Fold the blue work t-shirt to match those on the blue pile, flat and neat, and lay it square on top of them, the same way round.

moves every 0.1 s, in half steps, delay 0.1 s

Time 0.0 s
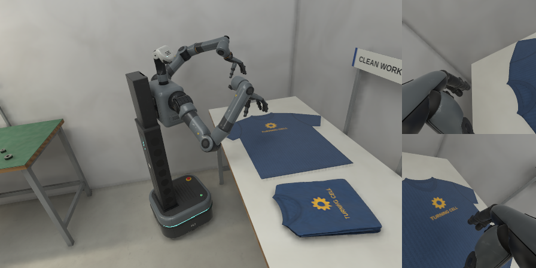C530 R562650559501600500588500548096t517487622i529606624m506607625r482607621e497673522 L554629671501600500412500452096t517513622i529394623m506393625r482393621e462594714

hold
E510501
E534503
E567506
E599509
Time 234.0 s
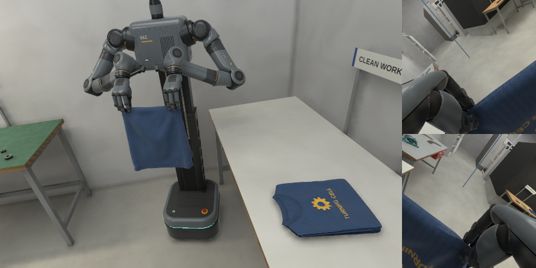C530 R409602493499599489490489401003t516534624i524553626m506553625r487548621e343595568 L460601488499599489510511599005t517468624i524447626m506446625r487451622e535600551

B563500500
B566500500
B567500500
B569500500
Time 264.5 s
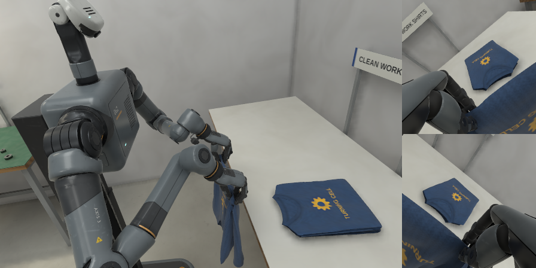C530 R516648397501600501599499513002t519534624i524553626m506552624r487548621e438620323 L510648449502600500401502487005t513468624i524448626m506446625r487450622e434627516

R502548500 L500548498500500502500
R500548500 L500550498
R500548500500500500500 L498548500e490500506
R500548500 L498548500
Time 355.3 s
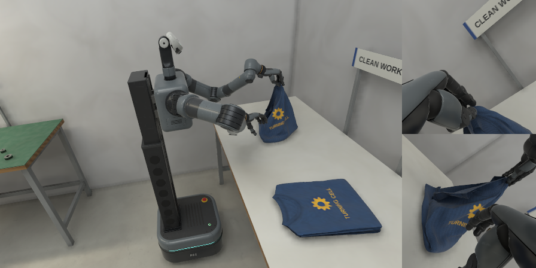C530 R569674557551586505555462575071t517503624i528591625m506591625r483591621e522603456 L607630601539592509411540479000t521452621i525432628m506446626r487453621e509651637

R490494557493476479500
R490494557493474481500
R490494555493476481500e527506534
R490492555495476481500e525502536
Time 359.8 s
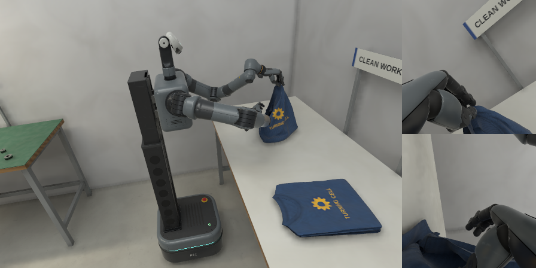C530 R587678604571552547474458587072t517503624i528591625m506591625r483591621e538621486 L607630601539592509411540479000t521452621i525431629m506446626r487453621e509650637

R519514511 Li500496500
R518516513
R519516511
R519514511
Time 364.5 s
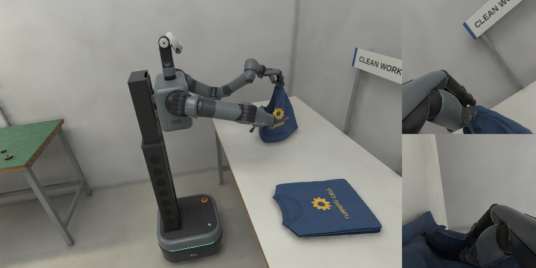C530 R594684608571552547474458587000t516536625i524551625m506548626r487548621e541621496 L607630601539592509411540479000t521452621i525431629m506446626r487453621e509650637

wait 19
Li500496500
hold
hold
R502498488501504504500 L500500500
R504496474503508507500 L504500503
R505494468503508508500 L506500501
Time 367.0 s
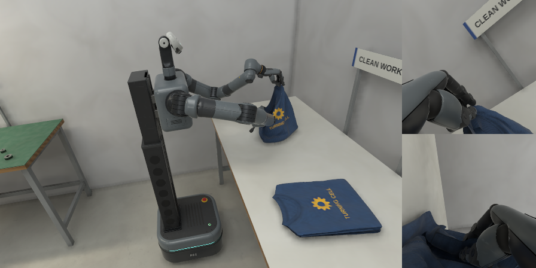C530 R595684607571553546476457587000t516536624i524550625m506548625r487548621e541621495 L607630601539592509411540479000t521452621i525431629m506446626r487453621e509650637

R505494466503510508500 L506498499500502500500
R505494462505512509500 L506500499
R506496458505512511500 L506502501
R506494456505512511500 L506502499500502498500
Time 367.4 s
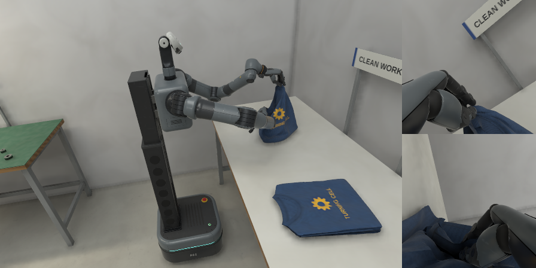C530 R596683599571557542486453587000t516536624i524550625m506548625r487548621e539623488 L608630601539592508411540480000t521451621i525431629m506446626r487453621e510650637

R506494456505514511500i499487495 L508504499
R507494454504514513500 L510506497
R507494451504516513500 L509504495500502500500
R509492449504516513500 L509506495
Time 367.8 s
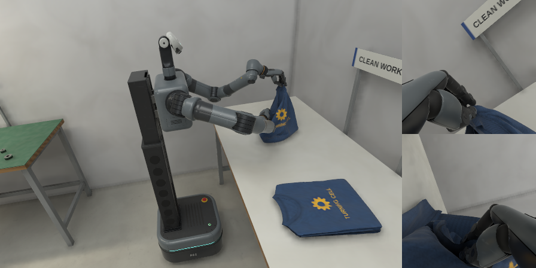C530 R597682589569562537499450587000t516535625i524549625m506548625r487548621e535624479 L611632601540591508411541481000t521451620i525431629m506446626r487453621e510650637

R509494449504516515500e485492465 L509508493
R509494449506518515500e485484465 L511508492500502500500
R510494447506518515500 L511508494
R510496445506518515500 L509510493500502498500
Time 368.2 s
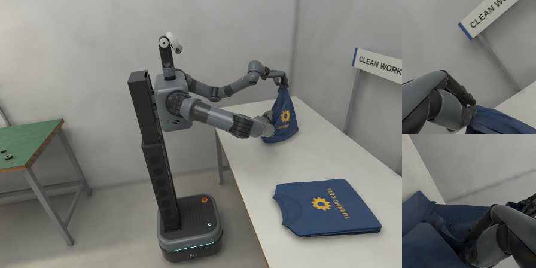C530 R599681578567568531515447584000t516535625i524549624m506548625r487549621e532622471 L613633599540591508410540482000t521451620i525430629m506446626r487453621e511650636

R512496445506518515500 L510512489500502498500
R512494443504518515500 L510520487500502500500
R513496441504518515500r500496498e484478473 L512526486500502500500
R513496441506518515500e485472476 L513534482500502500500
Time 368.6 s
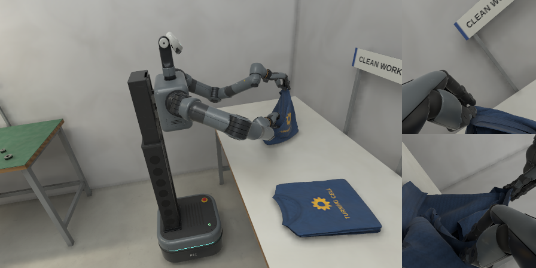C530 R601679565562574525532447578000t516535625i524549624m506548625r487550622e528619463 L615637597540591507410540484000t521451620i525430629m506446626r487453621e511650634

R513496441506518515500e483478475 L515542480500502500500
R513498441506520517500e481480475 L515548480500502498500
R512498443506520517500e481478477 L515548480500502498500
R514496445506520515500e484478482 L515550480500502500500
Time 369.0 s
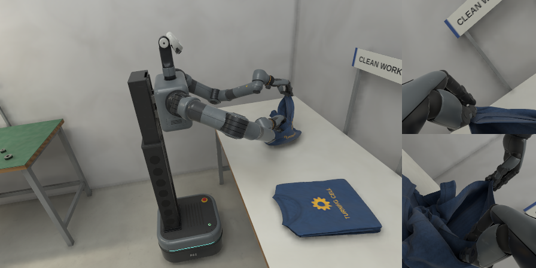C530 R604679552556581520549449571000t516535624i524549624m506548625r487550622e524614458 L618646592540591506410541486000t522450620i525430629m506447626r487453621e510652632

R512498447506518515500e486478484 L515550480500502500500
R511498449506518515500 L515552482
R513498453504518513500 L514550484500502498500
R514496458504518513500 L512546486
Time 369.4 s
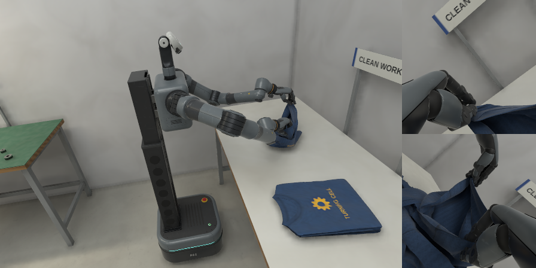C530 R606678541548586517563452562000t516535624i524549624m506548625r487551622e521609455 L622657586540592505409540487000t524449619i525430629m506447626r487453621e509654628

R512496459504518513500 L512542490502502500500
R511496463506518513500 L511540494
R511498465504518513500 L509538493500502500500
R509498467505518511500 L509538495e503496507
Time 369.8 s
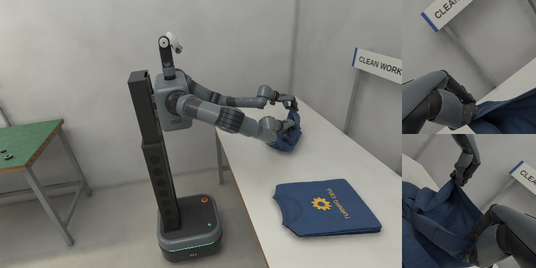C530 R608677534541590515574457552000t516535624i524549624m506548625r487551622e520604454 L624666582540591504409541490000t525447619i525430629m506447626r487453621e509655625

R509496469505518511500 L508536499502500500500e508490515
R510496471505516509500 L508534503502500500500e505494509
R510496473503516508500 L508530503502500500500
R508496475503514508500 L508530503502500500500i500496500
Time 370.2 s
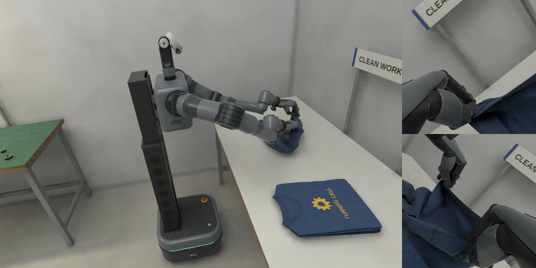C530 R609677529535593514582463544000t516535624i524549624m506549625r487552622e520601454 L626673578541591503409541492000t526446618i526430629m506447626r487453621e510654626

R507496477503512507500 L505526507
R507496481502510502500 L504518513
hold
L501504510
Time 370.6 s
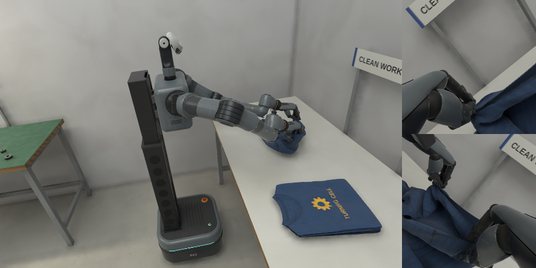C530 R611677526530594514586467538000t515535624i524549624m506549625r487550622e520598454 L627678577541591503409541493000t525444617i526429629m506450624r487453621e510654624

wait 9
Li500496500
hold
hold
hold
hold
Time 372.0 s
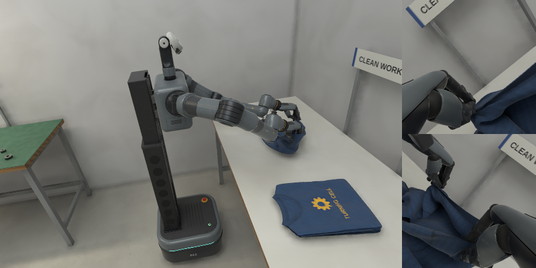C530 R610676526531594514586467538000t515535624i524549624m506549625r487550622e520598454 L627678577541591503409541493000t525444617i526429629m506450624r487453621e510654624

hold
L501504508t490524507i499511497m500491500r499490500
L499504504t488534507i500506497m500485500r499486500
L500504502t487543505i500498497m500481499r498478501
L499502496t495529500i501487498m500483499r498481500e505492507
L497500492t502515499i501485499m500483500r498482499e506488511
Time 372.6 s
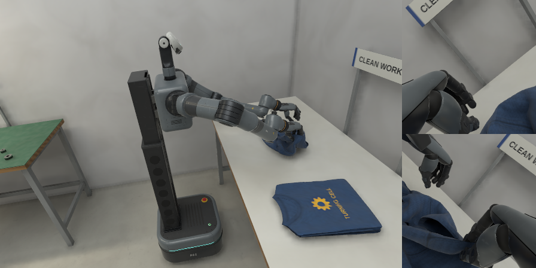C530 R611676525531594513587466537000t515536624i524549624m506549625r487547620e519598454 L627679577541591503409541492023t514475624i525435626m506436624r486438622e510655624

L497500493t504504499i501489499m500488501r499488499e505490509
L497500493t503499500
L497498493
L499496496
